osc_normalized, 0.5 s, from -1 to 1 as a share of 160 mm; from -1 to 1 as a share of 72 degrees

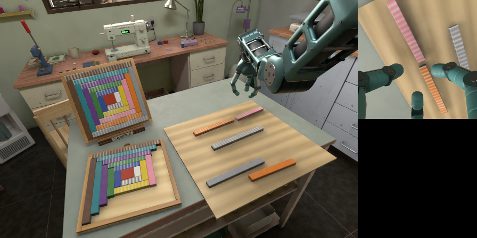R 473 -346 152, 0 0 -100, -36 93 0, 46, tips 0 -31 153, 27 16 152, -27 16 153. Base. Camera 73 330 583, 64 -48 -60, -64 -76 -7

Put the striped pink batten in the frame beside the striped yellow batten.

[-0.012, -0.170, -0.001, 0.003, 0.000, -0.041, 0.38, 0.000, 0.000, 0.000, 0.000, 0.000, 0.000, 0.000, 0.000, 0.000, 0.000, 0.000, 0.000]
